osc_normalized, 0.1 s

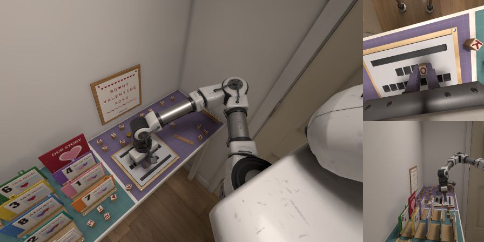R 571 132 32, -12 -3 -99, -26 97 0, 15. Base. Camera 218 287 780, 50 -43 -75, -52 -85 14

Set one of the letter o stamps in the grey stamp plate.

[0.000, 0.000, 0.000, 0.000, 0.000, 0.000, 0.45, 0.000, 0.000, 0.000]
